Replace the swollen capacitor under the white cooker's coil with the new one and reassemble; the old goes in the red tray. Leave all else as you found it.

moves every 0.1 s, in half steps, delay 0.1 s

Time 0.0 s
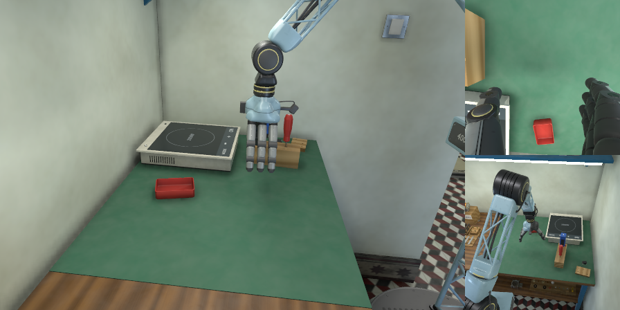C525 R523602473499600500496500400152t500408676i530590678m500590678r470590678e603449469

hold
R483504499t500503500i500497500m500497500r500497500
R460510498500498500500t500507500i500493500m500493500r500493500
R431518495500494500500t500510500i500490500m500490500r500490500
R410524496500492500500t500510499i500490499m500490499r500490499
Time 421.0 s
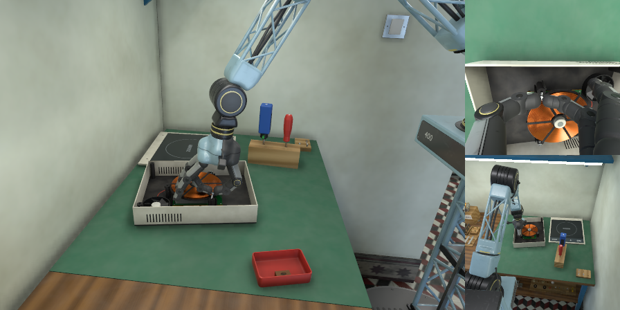C525 R489621444487599499401487496001t500485658i530594676m500510660r470595676e566459454

R500490500
R500490500
R500492500
R500494500
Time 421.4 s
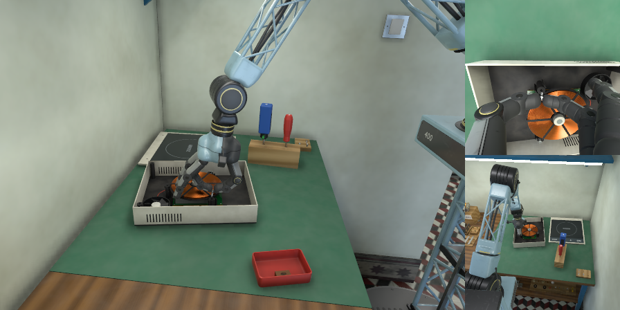C525 R489620444487599499401487496001t500485658i530594676m500510660r470595676e566458454

hold
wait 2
R501502499
R502506496
R500508494
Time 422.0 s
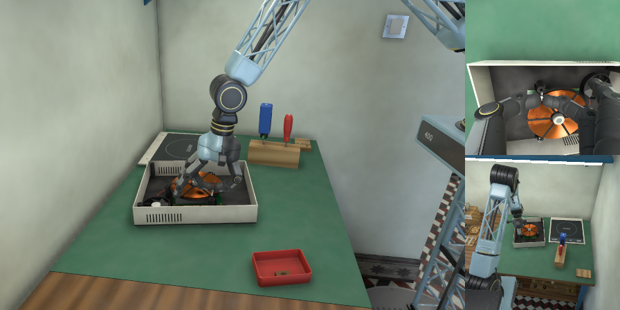C525 R489620444487599499401487496001t500485658i530594676m500510660r470595676e566458453

R500508497
R500506500
R500506500
R500506500
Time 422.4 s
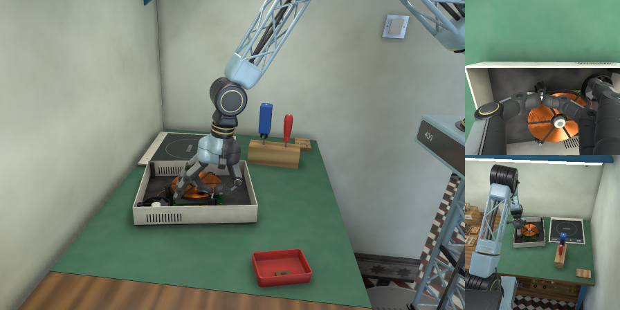C525 R489621444487599499401487496001t500485658i530594676m500510660r470595676e565459453

R500506500
R500504500
hold
R500502500
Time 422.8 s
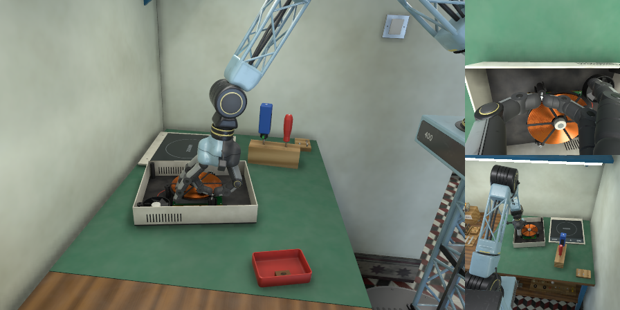C525 R489622444487599499401487496001t500485658i530594676m500510660r470595676e565459453

hold
R497500500
R496500498
R494500500
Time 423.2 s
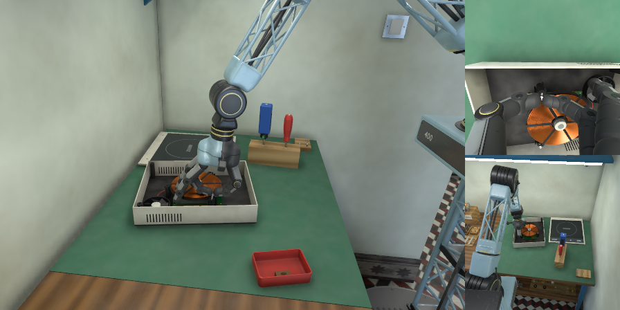C525 R489623444487599499401487496001t500486658i530594676m500510660r470595676e565460453

R494500500
hold
R500500500
hold
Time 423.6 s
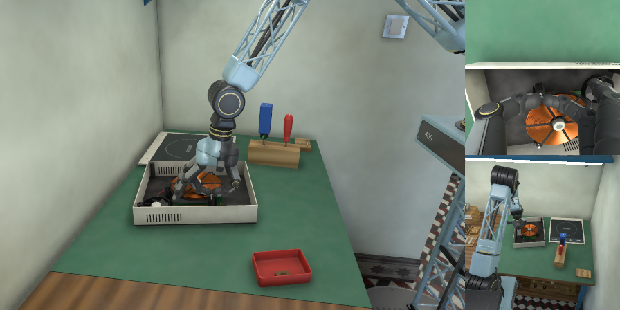C525 R488623444487599499401487496001t500486658i530594676m500510661r470595676e564460453

R501504499
R501506499
R500500500
hold
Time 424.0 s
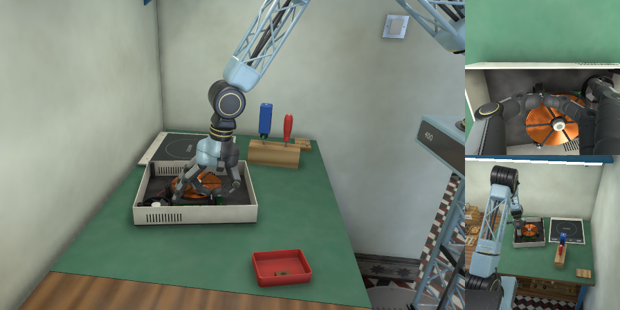C525 R488623443487599499401487496001t500486658i530594676m500510661r470595676e564460453

hold
hold
R500500500
hold
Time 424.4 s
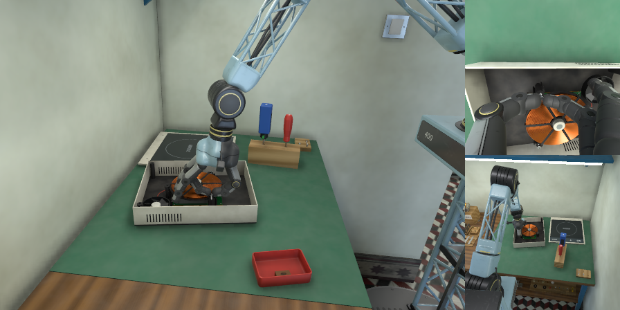C525 R488623444487599499401487496001t500486658i530594676m500510661r470595676e564460453

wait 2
R500498500
R501498499
hold
R503500500
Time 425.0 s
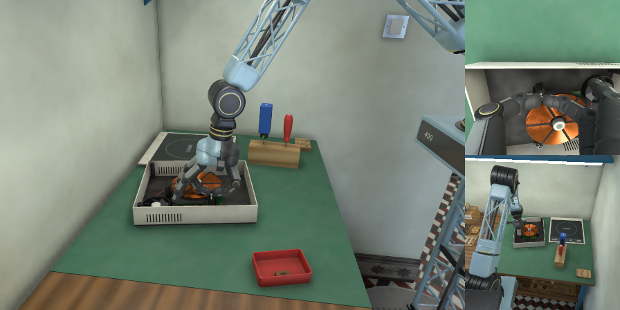C525 R488622443487599499401487496001t500486658i530594676m500510661r470595676e565460453

hold
hold
hold
R500502500
R500504500
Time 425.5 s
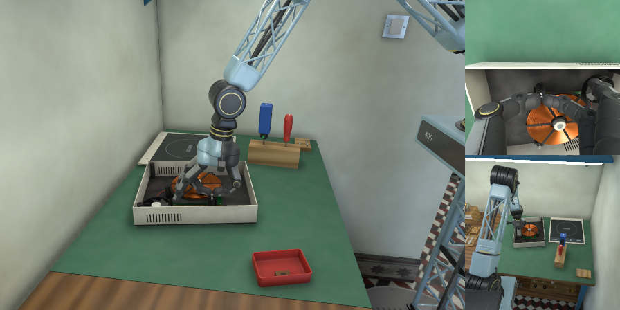C525 R489623443487599499401487496001t500486658i530594676m500510661r470595676e565460453

R500504500
R500504500
hold
R500502500
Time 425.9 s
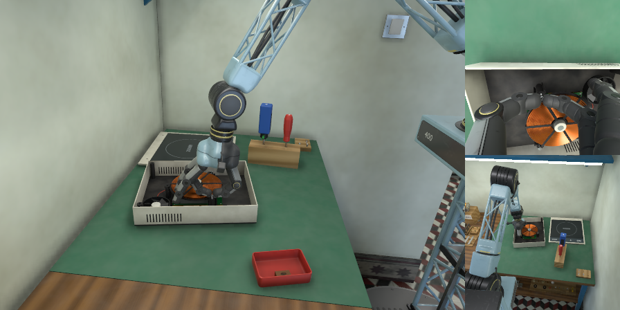C525 R489623443487599499401487496001t500486658i530594676m500510661r470595676e564460453

R500502500
hold
Rm500488492
hold
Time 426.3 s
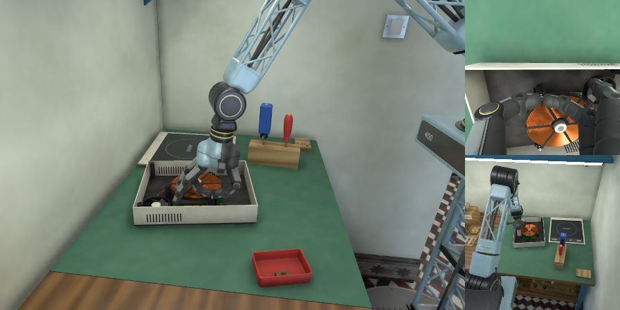C525 R489624443487599499401487496001t500486658i530594676m500510661r470595676e564460453

Rt500505497m500490494
Rt500502499m500497498
Rt500499500m500501500
hold
Rt500498500m500501500
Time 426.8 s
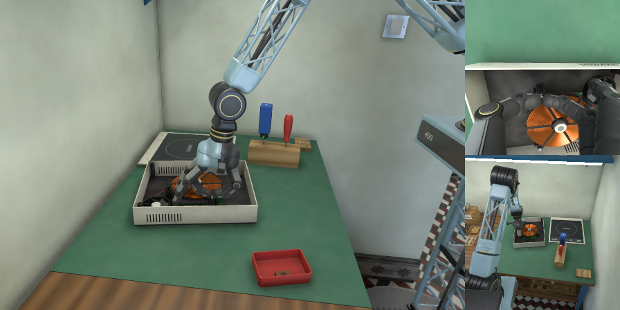C525 R489624443487599499401487496002t500486658i530594676m500510661r470595676e564460453

Rt500498500m500502500
Rt500496500m500504500
Rt500495500i500510495m500507500r500509496
Rt500497500i500520489r500515492
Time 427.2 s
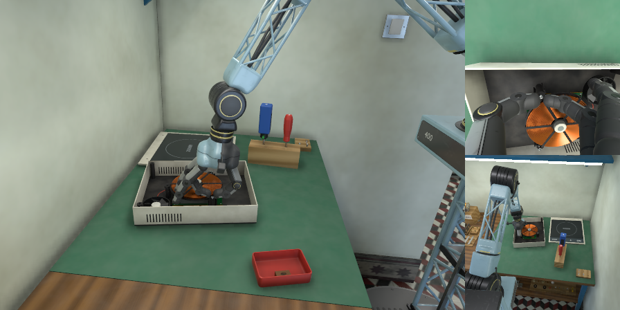C525 R489624443487599499401487496007t500483658i530594676m500513661r470595676e564460453

Ri500520489m500503500r500523486
Ri500515490
Ri500512491r500514489
Ri500509493
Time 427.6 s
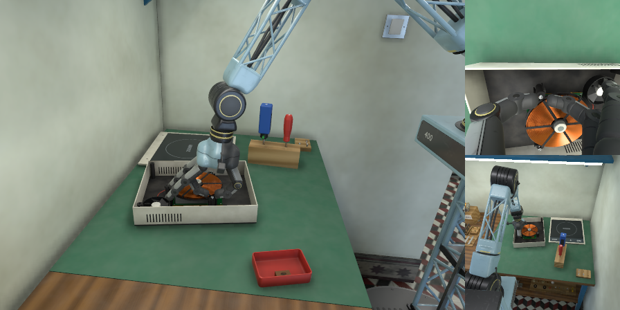C525 R489624443487599499401487496014t500481658i530616664m500517661r470618663e564460453

Rr500505495
Ri500503498
hold
R500496500t500499500m500501499
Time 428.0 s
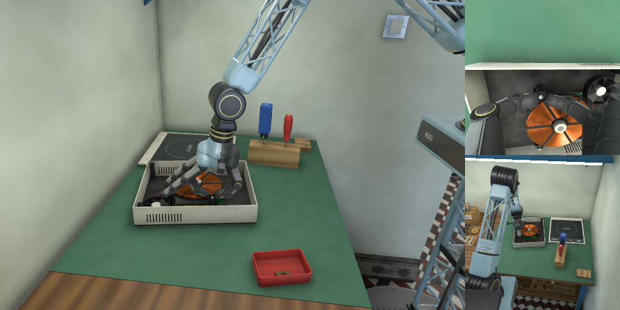C525 R489624443487599499401487496014t500480658i530624658m500517661r470624657e564460453

R501478501i500501499r500501500
R508462503500502500500
R529466514i500502498
R552482528500502500500
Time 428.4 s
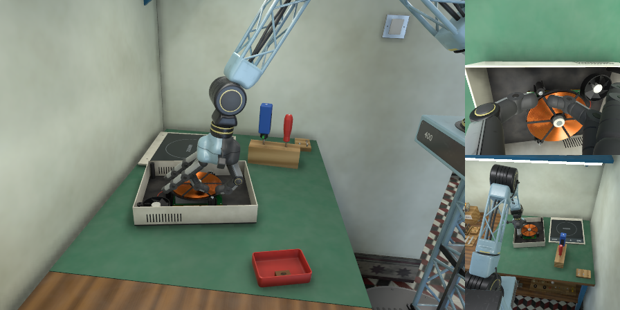C525 R490618444487599500401487496015t500480658i530623659m500518660r470625656e568455453

R580490544500504500500
R599488553499506499500
R609488558499508499500
R609490561500508497500
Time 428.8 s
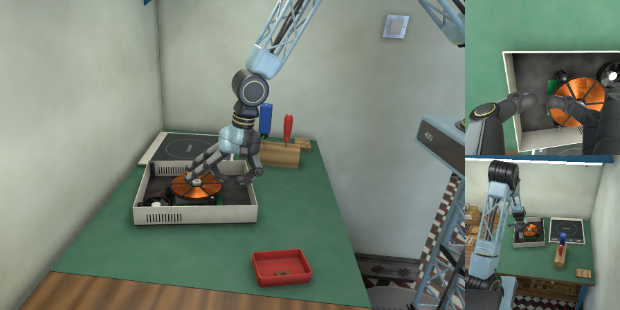C525 R508616454487599500401487500015t500480658i530623659m500518660r470625657e579446458

R610490560500506497500i500503497
R610488560500506497500
R610488560500508497500
R609490558500506497500
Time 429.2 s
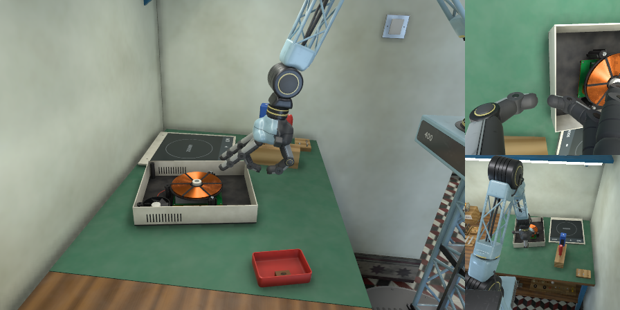C525 R532613467487599501401487505015t500480658i530623659m500518660r470625657e592438464

R609490558499506499500
R607490559499506499500
R606490558500508497500
R605490556500508497500
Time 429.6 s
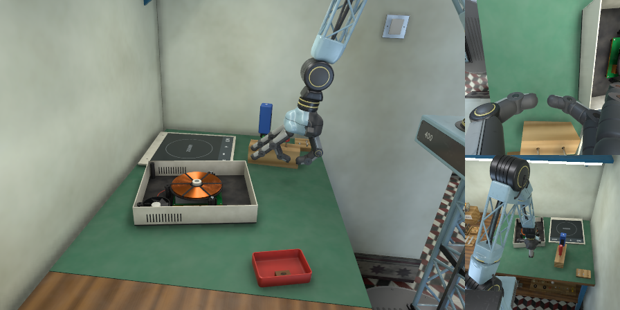C525 R559611482488599501401488511015t500480658i530622659m500518660r470625657e606433472

R605490556500506497500
R607490559500506497500e568482525
R605490556500506497500e566482519
R599490553499506499500e564484517
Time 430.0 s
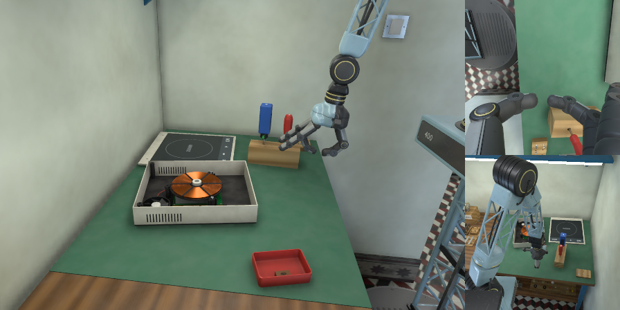C525 R582609494489599501402489515015t500480658i530622659m500518660r470625657e622429479

R593492559499508499500e561488520
R593494567500508497500e560494524
R578500581501508499500e549502534
R551512599501508499500
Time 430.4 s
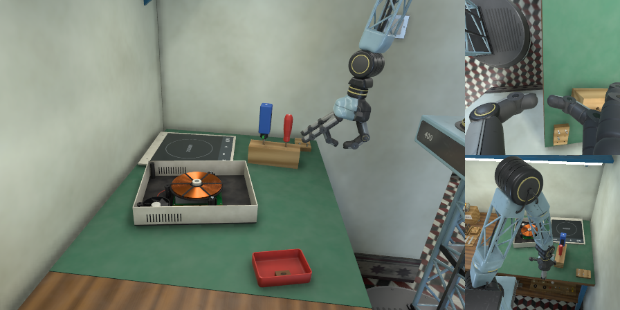C525 R602607509489599502403489521015t500480658i530622659m500518660r470625657e635428485

R518522613500508497500
R487530617500508497500
R464534613500508497500
R453536609501506499500
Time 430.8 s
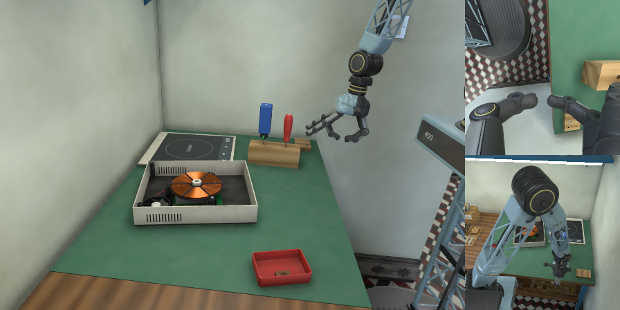C525 R603612530490599502404490526015t500480658i530622659m500518660r470625657e635437500

R450536609501506499500
R450536609501508499500
R451534604503506500500
R455530594503506500500
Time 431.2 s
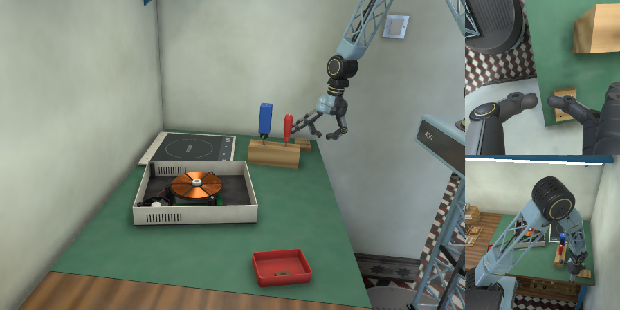C525 R592620554491600501405491531015t500480658i530622659m500518660r470625657e627449513

R466524576
R475518552503504500500
R484510530
R492502512
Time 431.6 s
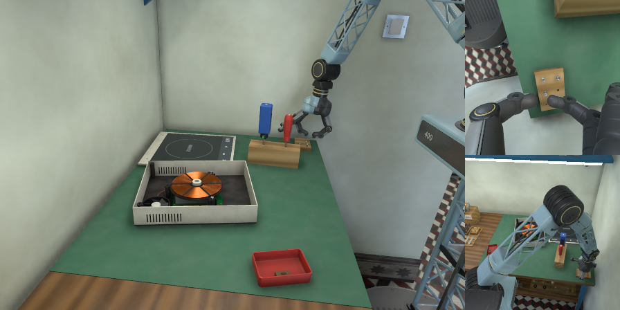C525 R586625569492600502407491534015t500480658i530622659m500518660r470625657e623457519

hold
hold
hold
R496514498t500501500i500502498m500499500
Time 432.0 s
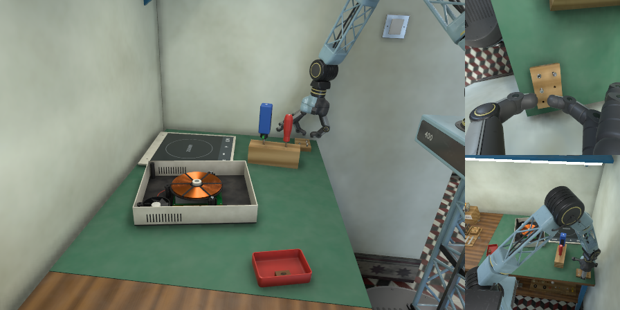C525 R585626570492600503407491534015t500480658i530622659m500518660r470625657e623457519

R494528500t500503499i500500499m500496498r500498502
R496530501t500501500i500502498m500499500r500499500
R500522500i500505496
R501512499i500505496r500502498
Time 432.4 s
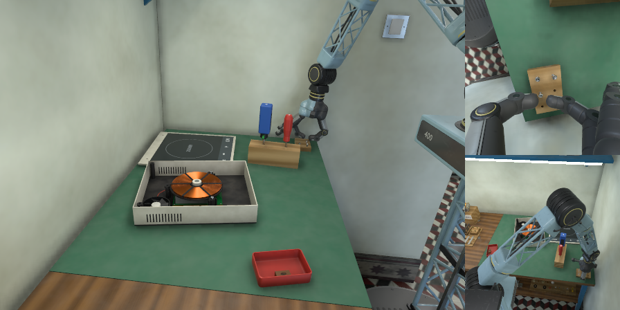C525 R584631570492600503406491534012t500481657i530621661m500517659r470621660e621461522

Ri500504496r500503497
Ri500501499r500503497
Ri500502498r500505496
Rt500502500i500502498m500499500r500504496
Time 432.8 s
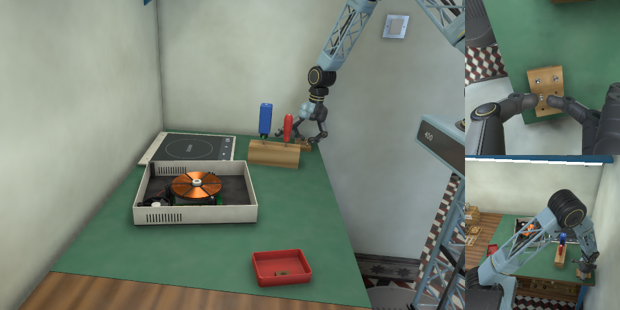C525 R584632570492600503406491534013t500481658i530623659m500517660r470621660e621461522

Rt500505500m500496500
hold
Rt500504500m500496500r500504496
Rt500504500m500496500
Rm500496500
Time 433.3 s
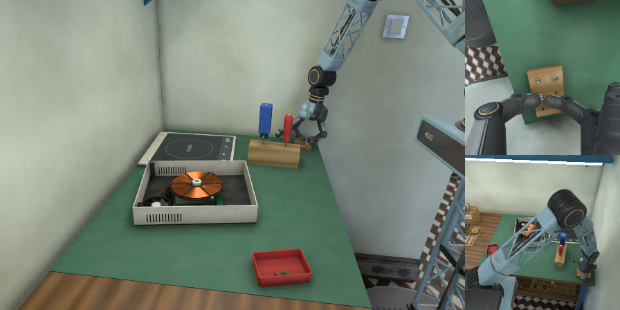C525 R584632570492600503406491534004t500486658i530621660m500513660r470620661e621461522

Rt500503500m500496500
Rt500499500m500498499r500505496
Rt500501499i500501499m500495497r500502498
Rt500502497i500496503m500493495r500497502
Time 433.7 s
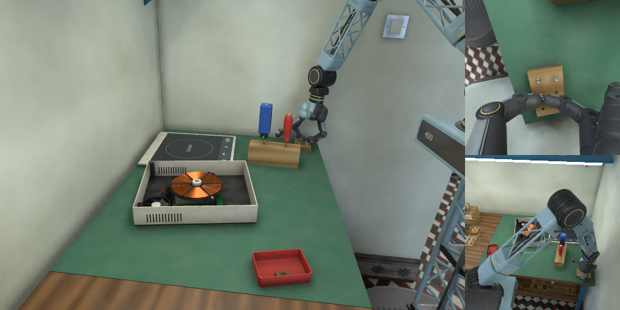C525 R585632570492600503406491534002t500487658i530621660m500512661r470621661e621461522

Rt500503498i500492506m500494496r500493506
Rt500504498i500492506m500494497r500493505
Ri500495503r500495503
Ri500499501r500496503
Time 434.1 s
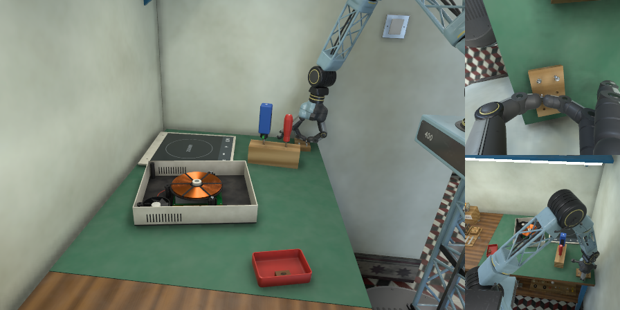C525 R584632570492600503406491534001t500486658i530609670m500511660r470612668e621461522

Rr500493504
hold
R500496500i500501499r500497502
R500494500r500496502
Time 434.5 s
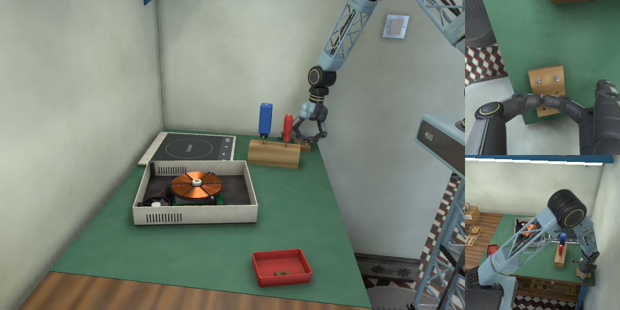C525 R584632570492600503406491534001t500486658i530608670m500511660r470604672e621461522

R499492499
R499490499r500497501
R500486500r500497501
R500484500r500496502
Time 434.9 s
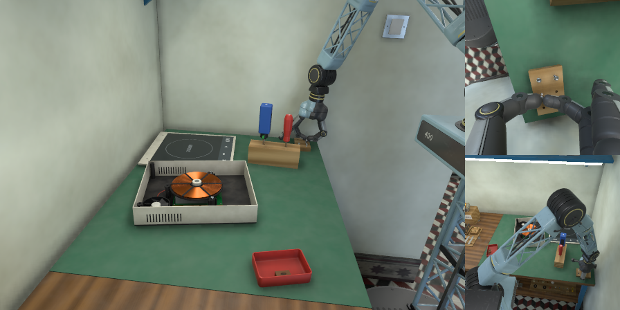C525 R584630570492600503406491534001t500486658i530603673m500511660r470601674e622459520

R500482500
R497478500500498500500r500496502
R480468502500490500500
R457456503500478500500
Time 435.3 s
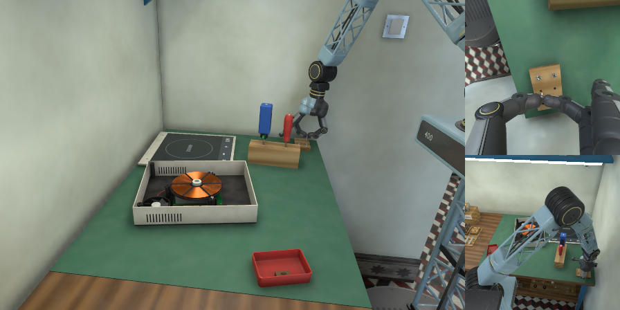C525 R583624570491600503405491531001t500486658i530603674m500511660r470596676e623456518

R433442504500468500500
R419432506500462500500
R409426504499460501500
R408426499499458501500
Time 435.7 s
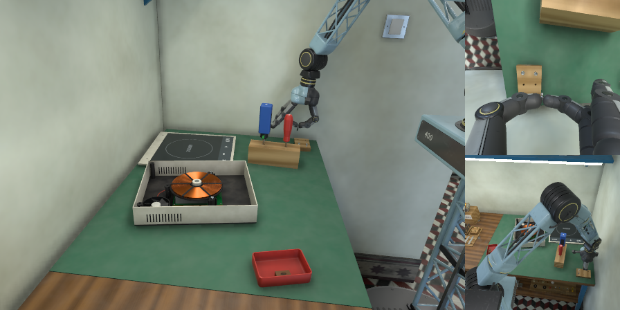C525 R566610571490600500401490505001t500486658i530603674m500511660r470596676e621452514

R404434489500456500500
R401444476500454500500
R399456459499454501500
R401468447499454501500
